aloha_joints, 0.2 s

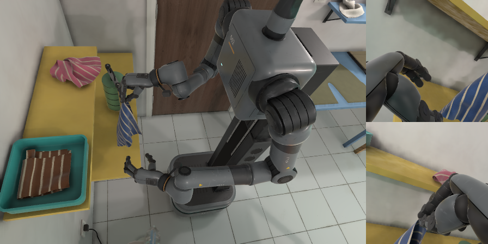R joints -2 13 -47 127 -42 -76 68, 486 -51 357, 47 14 -87, 86 -32 41, 0, tips 16 41 124, 24 49 124, 6 47 124, -14 43 56. L joints -25 13 -7 116 77 -37 1, 450 122 198, 21 -91 -37, -98 -19 -9, 57, tips 17 -10 124, 27 -84 125, 6 -84 125, -13 -41 66. Torso joints 817. Base. Camera 456 503 1026, -21 -53 -82, -97 18 14
[-0.439, 0.219, -0.114, 2.017, 1.339, -0.649, 0.026, 0.60, 0.017, -0.010, 0.124, 0.027, -0.084, 0.125, 0.006, -0.084, 0.125, -0.013, -0.041, 0.066, -0.028, 0.219, -0.822, 2.214, -0.729, -1.325, 1.182, 0.00, 0.016, 0.041, 0.124, 0.024, 0.049, 0.124, 0.006, 0.047, 0.124, -0.014, 0.043, 0.056, 0.817, 0.000, 0.000, 0.000]

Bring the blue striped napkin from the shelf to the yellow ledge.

[-0.460, 0.220, -0.140, 2.023, 1.338, -0.602, 0.034, 0.60, 0.017, -0.009, 0.124, 0.027, -0.084, 0.124, 0.006, -0.084, 0.125, -0.013, -0.041, 0.066, 0.007, 0.223, -0.844, 2.178, -0.778, -1.376, 1.248, 0.00, 0.021, 0.071, 0.109, 0.023, 0.032, 0.117, 0.006, 0.033, 0.116, -0.013, 0.043, 0.056, 0.817, 0.000, 0.000, 0.000]
